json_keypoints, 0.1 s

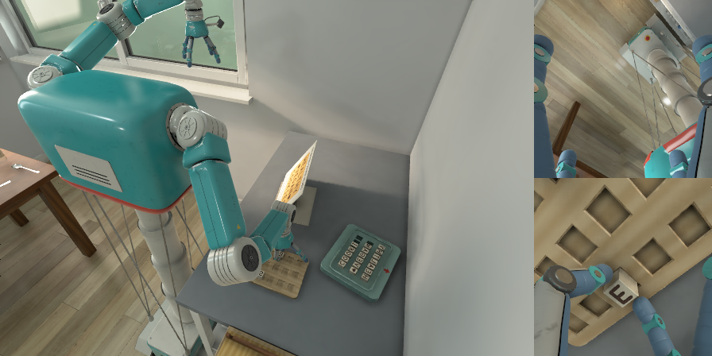R 89 -468 30, -2 0 -100, 100 1 -2, 28, tips 0 -21 124, 91 0 113, 0 21 123, -96 0 109. L 418 -16 568, 0 0 -100, 0 -100 0, 126, tips 0 73 123, 73 0 123, 0 -73 123, -73 0 123. Base. Camera -476 -656 894, 70 30 -65, 39 -92 0
{"right": {"points": [90.9, -468.8, 150.2, 64.9, -468.6, 30.6, 112.8, -468.2, 29.8], "thumb": [0.0, -20.5, 123.8], "index": [90.6, 0.0, 113.3], "middle": [0.0, 20.8, 123.4], "ring": [-95.8, 0.0, 108.6]}, "left": {"points": [418.0, -15.7, 688.1, 418.3, -89.0, 568.3, 418.2, 57.1, 567.9], "thumb": [0.0, 72.7, 123.1], "index": [72.8, 0.0, 123.1], "middle": [0.0, -72.8, 123.1], "ring": [-72.8, 0.0, 123.1]}, "base": [0.0, 0.0, 0.000]}

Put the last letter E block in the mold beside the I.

{"right": {"points": [90.2, -469.0, 150.6, 65.2, -468.8, 31.0, 111.0, -468.4, 30.2], "thumb": [0.0, -17.6, 123.8], "index": [95.4, 0.0, 109.1], "middle": [0.0, 18.4, 123.5], "ring": [-95.3, 0.0, 109.2]}, "left": {"points": [418.0, -15.7, 688.1, 418.4, -89.0, 568.3, 418.3, 57.1, 567.9]}, "base": [0.1, -0.1, 0.000]}
